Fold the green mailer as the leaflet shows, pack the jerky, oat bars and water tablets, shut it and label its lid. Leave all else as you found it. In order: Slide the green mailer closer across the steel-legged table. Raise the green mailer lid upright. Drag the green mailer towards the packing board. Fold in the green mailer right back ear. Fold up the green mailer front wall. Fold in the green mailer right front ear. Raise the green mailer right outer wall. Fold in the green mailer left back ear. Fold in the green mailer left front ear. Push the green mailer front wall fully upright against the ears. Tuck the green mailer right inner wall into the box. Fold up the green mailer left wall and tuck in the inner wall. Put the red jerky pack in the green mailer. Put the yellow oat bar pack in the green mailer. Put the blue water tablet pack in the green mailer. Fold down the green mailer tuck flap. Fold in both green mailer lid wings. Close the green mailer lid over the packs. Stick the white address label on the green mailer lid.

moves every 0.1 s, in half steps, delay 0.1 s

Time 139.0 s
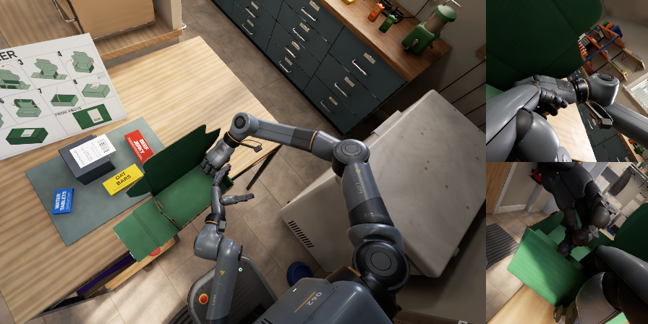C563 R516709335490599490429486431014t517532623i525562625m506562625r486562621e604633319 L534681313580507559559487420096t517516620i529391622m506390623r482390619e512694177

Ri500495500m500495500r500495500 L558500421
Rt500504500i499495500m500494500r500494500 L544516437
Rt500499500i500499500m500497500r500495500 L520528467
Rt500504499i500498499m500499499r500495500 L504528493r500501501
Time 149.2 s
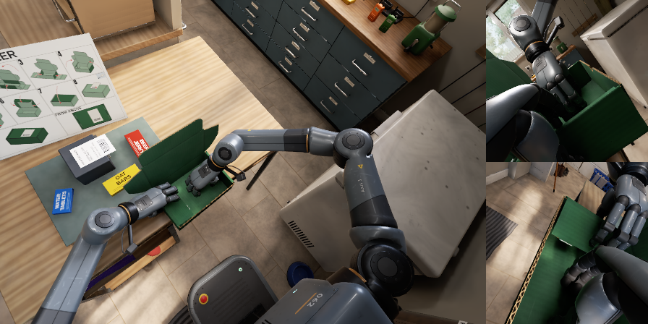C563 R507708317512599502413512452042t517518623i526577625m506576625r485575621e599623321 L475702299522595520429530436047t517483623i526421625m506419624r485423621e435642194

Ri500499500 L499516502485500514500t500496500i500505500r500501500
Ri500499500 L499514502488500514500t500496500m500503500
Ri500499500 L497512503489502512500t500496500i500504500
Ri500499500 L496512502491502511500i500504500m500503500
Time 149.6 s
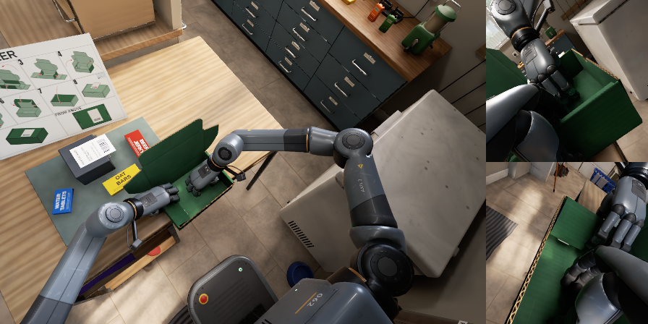C563 R507708317512599502413512452041t517518623i526576625m506576625r485575621e599623321 L474704299513598512427518434041t517480623i526424625m506422624r485424621e435637197

L496512499492500509500t500496500i500505500m500503500
Rm500512503 L496510499493500508500t500495499i500506499m500503500
L496510499492500506500t500494499m500503500r500501500
L496512499493502505500t500493499i500506499m500503500
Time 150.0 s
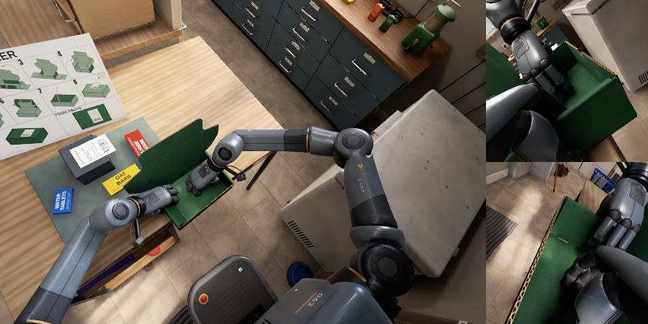C563 R507708317512599502413512452041t517518623i526575625m506576625r485575621e599623321 L474706298506600506426509434032t517475623i526428624m506426624r485424621e434634201

L497512500496504505500t500493499i500506499m500503499
L496508502500504500500t501493499i500506500m500503500r500501500
L496504502507504492500t501492498i499507499m500503499
L494502498514504481500t501492498m500503500r500501500
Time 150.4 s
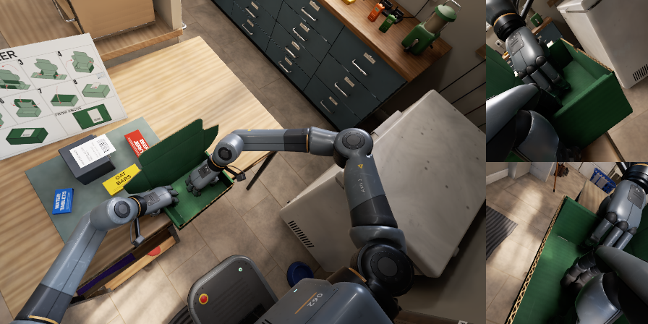C563 R507708317512599502413512452041t517518623i526575625m506576625r485575621e599623321 L473707298507600506424509436026t517472622i526430624m506429624r485425621e435635201

L491500495521504473500t500490498i499509499m500503500r500502500
L488500495522504472500t501490498i499510498m500503500
Rm500512503 L488500495524502473500t501489497i499511497m500504499
L491500498517502480500t501488497i499513497m500505499r500502500
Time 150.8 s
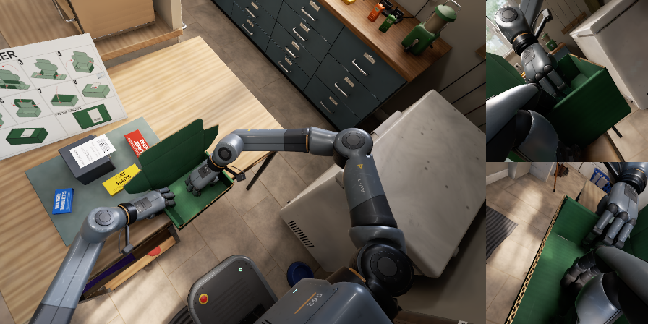C563 R507708317512599502413512452041t517518623i526575625m506576624r485575621e599623321 L473706297527594521427534441022t517469622i526430625m506430624r485427621e437646193

Rm500511503 L493500499511500488500t501487497m500506499
Li499515496m500506498r500502500
Lt501486496i499516496m500507498r500502500
Lt502485495i499516495r500502500
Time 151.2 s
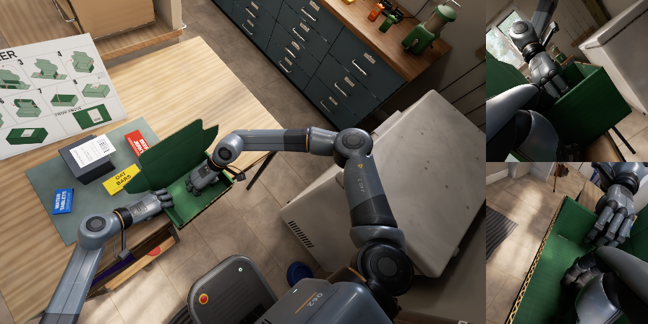C563 R507708317512599502413512452041t517518623i526575625m506576624r485575621e599623321 L472706297531591525428540443021t517468622i526431625m506431625r485429621e438649191

Lt502484495i499517495r500502500
hold
Lt502482494i499518494m500508497r500503500
hold
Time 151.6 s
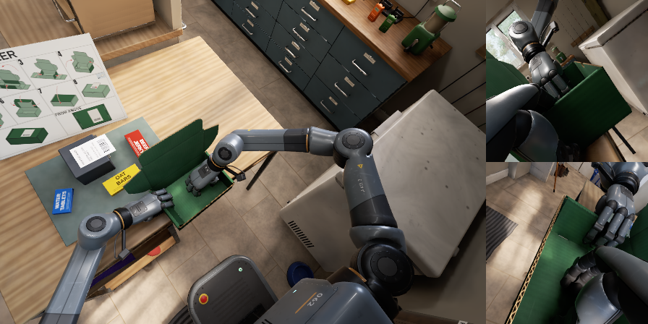C563 R507708317512599502413512452041t517518623i526575625m506576624r485575621e599623321 L472706297531592525428540443021t517468622i526431625m506431625r485430621e438649191

Rm500510503 Lt502480493i499519494r500503499
L499500504492502509500
L502502507482502521500t503478492i498519494m500509497r500503499
L505504507474500530500t503476491i498521493m500510496r500502500
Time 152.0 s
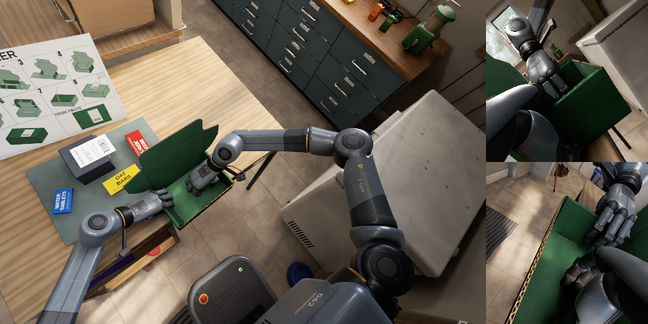C563 R507708317512599502413512452041t517518623i526575625m506575624r485575621e599623321 L473706297524595519425531441020t517469622i525432625m506432624r486433620e436644194

L505506507473500534500t503474490i498521493
L500510506479500527500t503472489
L496510502t504470488m500507499r500503500
Lt504469487
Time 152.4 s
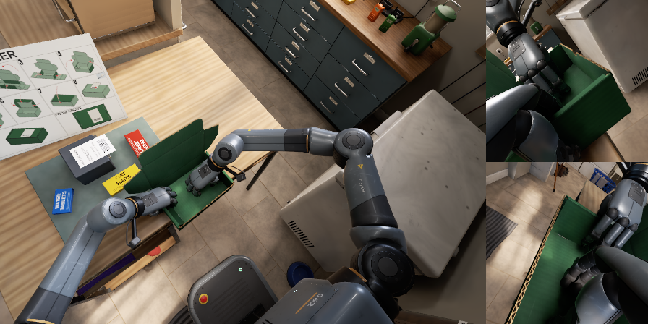C563 R507708317512599502413512452041t517518623i526575625m506576624r485575621e598623321 L473706298507600506422510438019t517470623i525434624m506435622r486434620e435634201

Lt504468486m500507499r500503499
hold
L494512500500500497500t504466485i498520493m500508498r500503499
Rm500509503 L493510499505500491500
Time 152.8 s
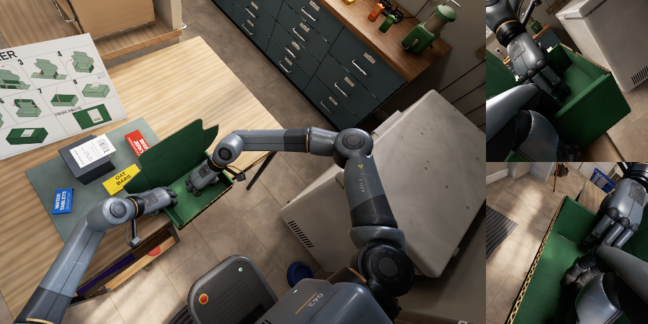C563 R507708317512599502413512452041t517518623i526575625m506576625r485575621e599623321 L473706298509599507422511438019t517470623i525434624m506435623r486436620e435635201

L491510498513500485500
L491508498517500478500
L491506498520500475500
L493504499520500477500
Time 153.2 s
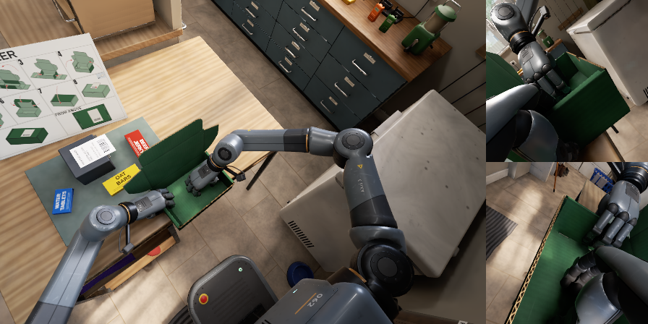C563 R507708317512599502413512452040t517518623i526575625m506575624r485575621e598623321 L472706297521596517425527440013t517466622i525436624m506436623r486436620e435641196

L496502502514500483500t505469485i498521492m500509497r500503499
L499500507509500489500
hold
hold
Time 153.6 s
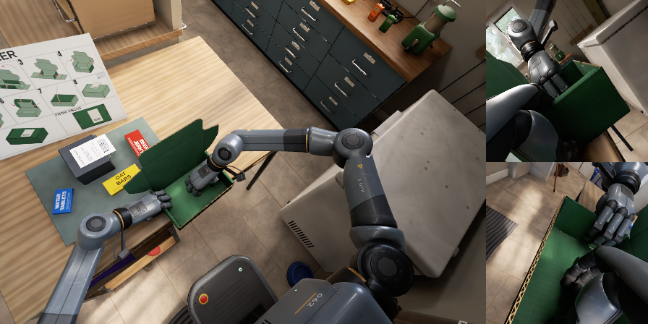C563 R507708317512599502413512452040t517518623i526575625m506575624r485575621e598623321 L472706296530592524428538442009t516464622i525439623m506439623r486438619e437647191

hold
hold
Rm500511503 L500502506500502497500
L500502506497502503500
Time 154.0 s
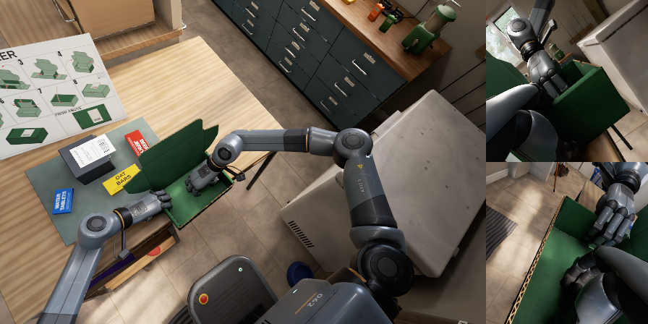C563 R507708317512599502413512452040t517518623i526575625m506575624r485575621e598623321 L472706296529593523427537442008t516464622i525439623m506440623r486439619e437647191

L505502510487502515500
L508504512474500530500
L509504514477500530500i499515494
L508504509484500521500
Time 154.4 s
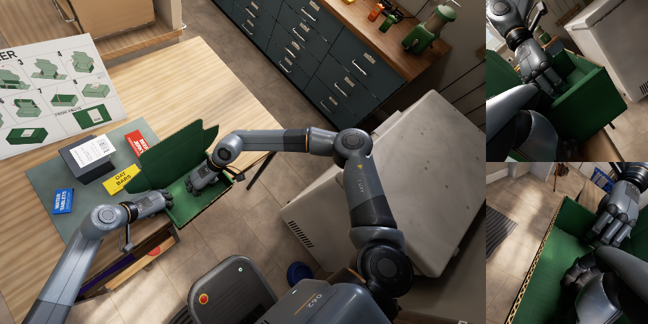C563 R507708317512599502413512452040t517518623i526575625m506575624r485575621e598623321 L472707297511599509423514438004t517463621i525442622m506442621r486439619e435636199

L505504510492500509500
hold
L502504507500502500500
hold
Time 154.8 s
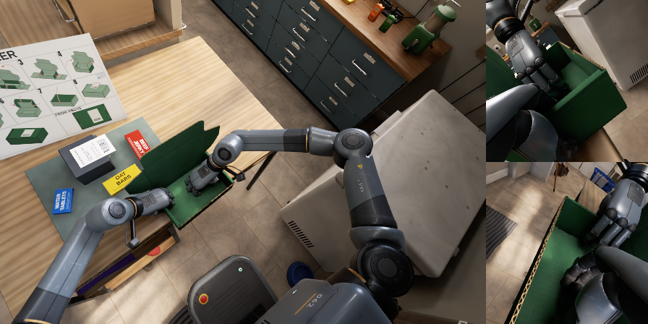C563 R507708317512599502413512452040t517518623i526575625m506575624r485575621e598623321 L472707297507600505422508438004t516463621i524443622m506442621r486439619e434634201

Rm500512503
R502504501
R499486502t500499500i500502499m500513503r500501500
R499460502t500493500i501507500m500518502r499507500 L503504505
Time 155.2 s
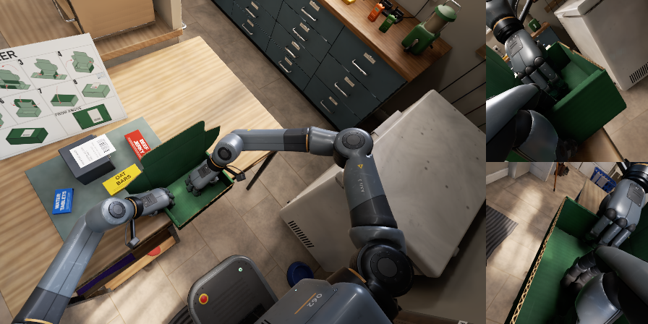C563 R507707317513599502413513452045t517518623i526575625m506583627r485575621e598622321 L472707297507600505422509438004t516462621i525442622m506442622r486439619e434634201

R505434504t500488500i501512500m500514498r499512500 Lt506470485i499517494m500506499r500501501
R510416504t500484500i501516500m500508497r499516500 L503500500
R514406505t500486500i501513500r499514500 L506500502
R520418501486510501500m500500499 L512500511500504500500t506469484i498519492m500508497r500502500
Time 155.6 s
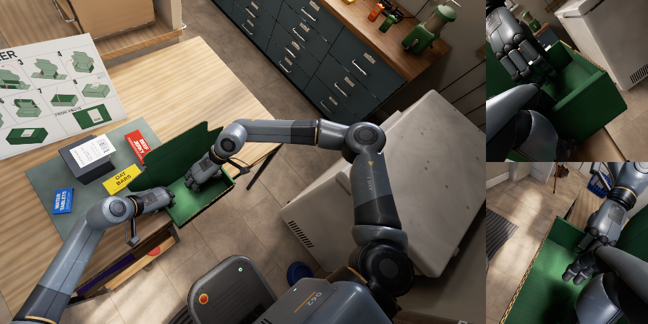C563 R509690318514599502413513452074t517503624i528592625m506596625r483592621e603613320 L473707298507600505422509438003t516462622i525442623m506442623r486440620e435634202

R522444493469526502500 L517500517500506500500
R519464490458538506500 L518500519500506500500r500503499
R518480489454542507500e549510490 L514500515
R516488490452542506500 L509500511502504501500
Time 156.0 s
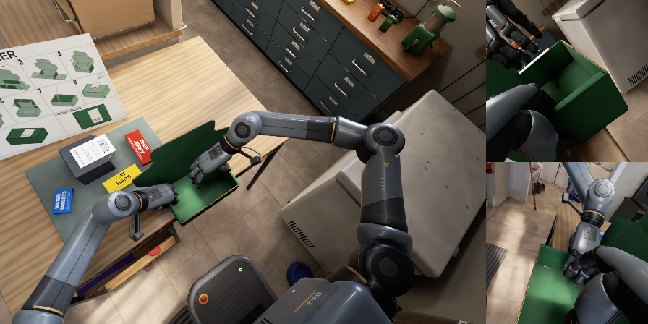C563 R512680315507596472404499474080t517499623i528594625m506596625r483595621e613613318 L476706301508600505420509441003t516462622i524443623m506442623r486441620e436635206

R515492489452542506500 L505500507
R512494489458536506500
R509494492468528504500 L502500501
R507498495479518503500
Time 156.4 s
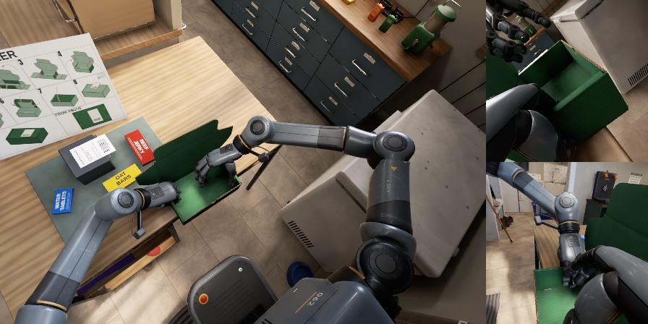C563 R514678312493584446400492500080t517499623i528594625m506596625r483595621e621616316 L477706302507600505419509442003t516462622i524443623m506442623r486441620e436635207

hold
hold
R498502499
Lt507468484i499518493
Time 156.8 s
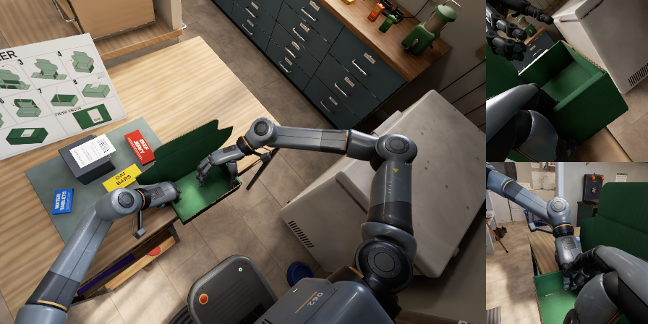C563 R515678312489580442401491506080t517499623i528594625m506596625r483595621e623617315 L477706302507600505419509442003t516462622i524443623m506442623r486441620e437635207

hold
L501498498
L501498496
hold
hold
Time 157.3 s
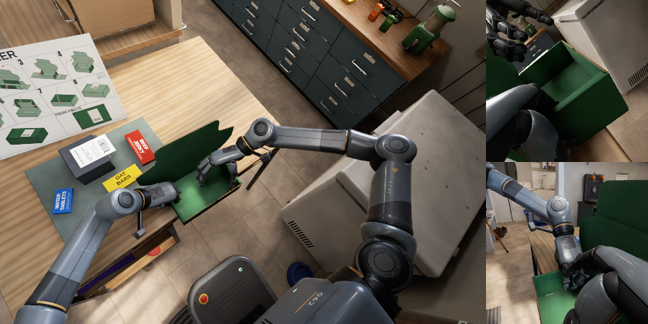C563 R515678312489581442401491506080t517499623i528594625m506596625r483595621e623617315 L477706302507600505419509442003t516462622i524443624m506442623r486441620e436634207

hold
B500500493
B500500478
R502500501 L503500503 B500500458
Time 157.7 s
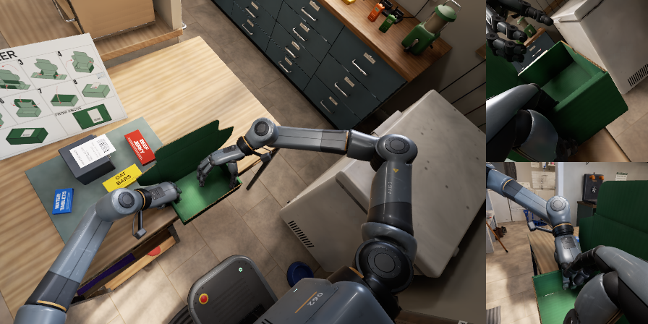C563 R517678312488581442401491508080t517499623i528594625m506596625r483595621e626617314 L479706304508600505418509444003t516462622i524442624m506442623r486441620e436634210

R506500502 B500500444
L506500502499502502500 B500500440
L503500500 B500500447
B500500460
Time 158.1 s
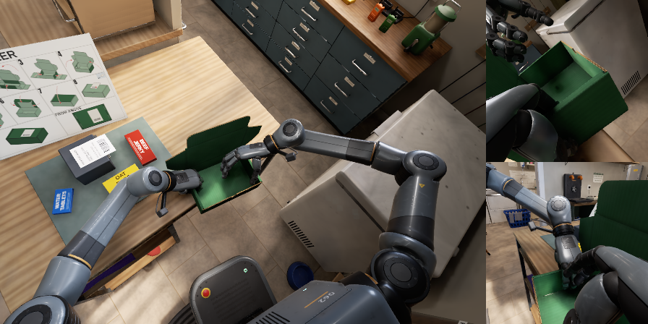C563 R538678319478580445404491525080t517499623i528594625m506596625r483595621e645617301 L499706317508600503409509460003t516462622i524443624m506442623r486441620e440635231

B500500478
B504500495
R496500499 L496502499500498500500 B516500501
B531500500
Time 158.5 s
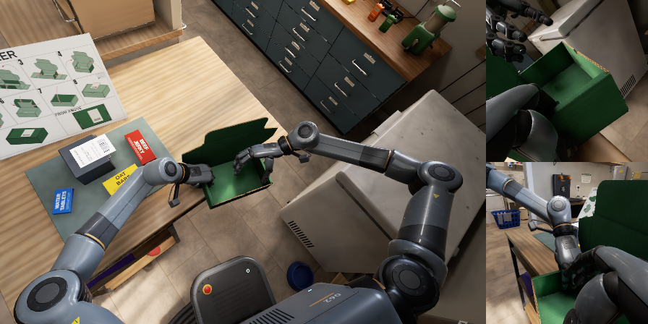C563 R541677321476581446405490528080t517499623i528594625m506596625r483595621e648617300 L503706320508600504408509463003t516462622i524443624m506442623r486441620e441634239

B543500497
B548500496
B544500495
B534500496
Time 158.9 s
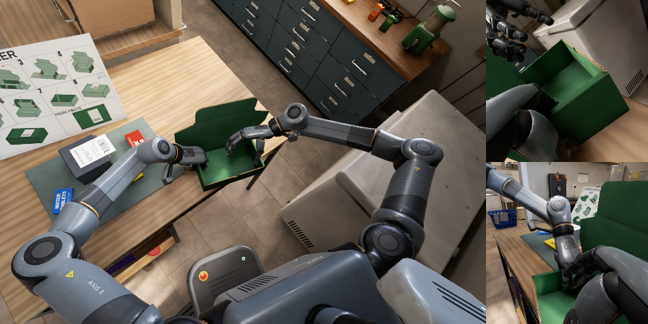C563 R535678341476580446405491529080t517499623i528594625m506596625r483595621e641617318 L496706341509600503407509463003t516462622i524443624m506442623r486441620e434634258

B518500497
hold
Lt508468483m500507497r500503499
hold
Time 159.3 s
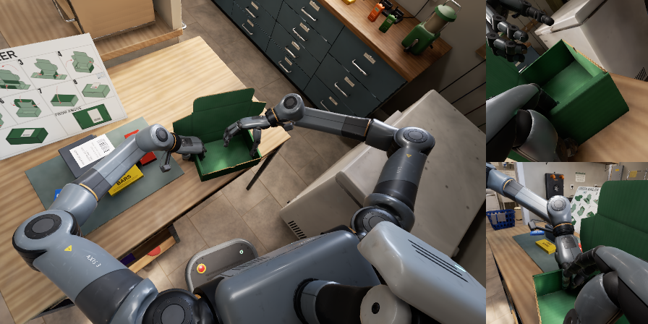C563 R534678344475581446405491530080t517499623i528594625m506596625r483595621e640617322 L495706344508600503407509464003t517462622i524443624m506442623r486441620e433635263

hold
hold
hold
hold
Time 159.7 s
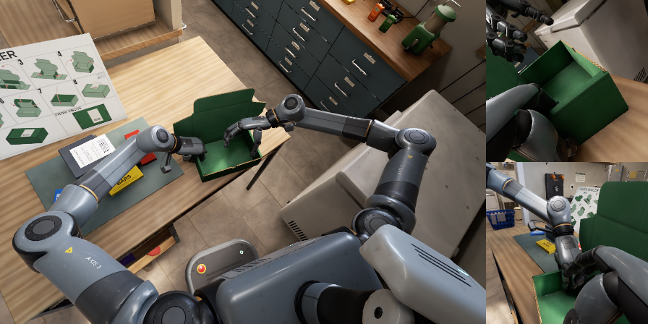C563 R534678345475580446405491530080t517499623i528594625m506596625r483595621e640617322 L495706345508600503407509464003t517462622i524443624m506442623r486442620e433634262

hold
hold
R499500502499502502500 L499500504
R493500496492508503500 L491500519
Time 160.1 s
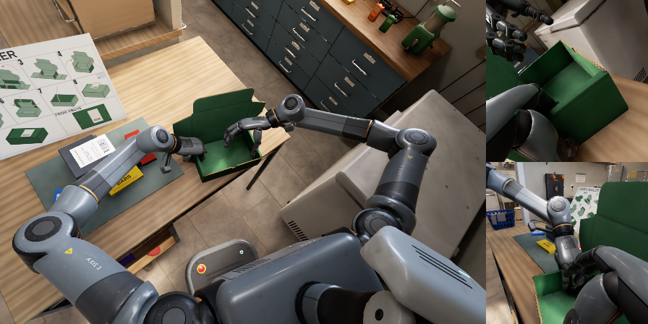C563 R534678345475580446405490530080t517499623i528594625m506596625r483595621e640617321 L495706345508600503407509464003t517462622i524443624m506442623r486442620e433635263

R485500492483516507500 L481500537500502500500
R471500491474528512500 L471500557500504500500
R460500489464538517500 L466502569500504500500
R455500487459542520500 L470500564
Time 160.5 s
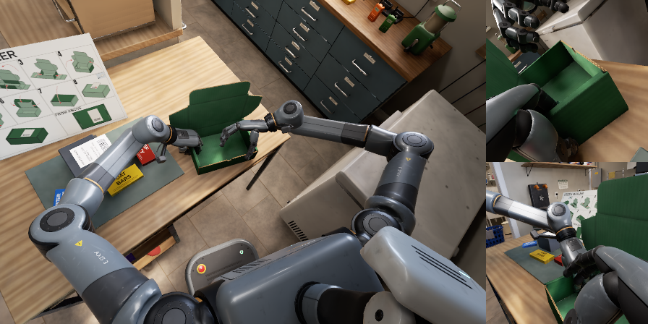C563 R527677342457566439414491550080t517499624i528594625m506596625r483595621e642622320 L490706356509600502406509466003t517462622i524443624m506442623r486441620e439637270

R452500488458544521500 L476500548502502501500
R450500488458542521500 L488502526
R445502490456542523500 L494502510
R437506493458542524500
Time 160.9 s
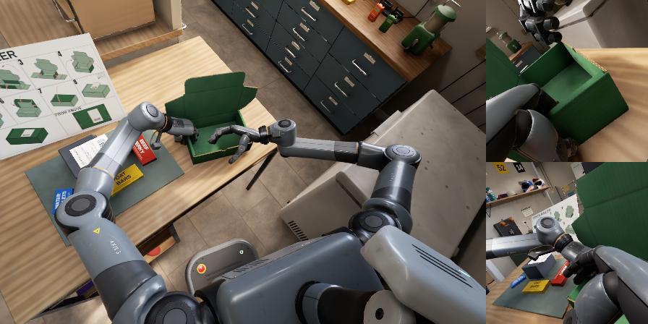C563 R515676340429537440435500576080t517499624i528594625m506596625r483595621e643637316 L486706363509600502406509467003t517462622i524443624m506442623r486441620e444638275

R432510496459542523500
R432514502462538520500
R438516504467532516500
R459510504481520510500
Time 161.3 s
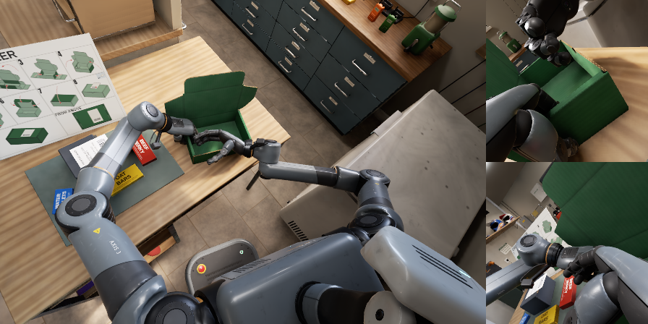C563 R500678340411510455457516589080t517499624i528594625m506596625r483595621e635664306 L486706363509600503406509467003t517462622i524443624m506442623r486441620e444638275

hold
R499500502499502502500
hold
R498502499
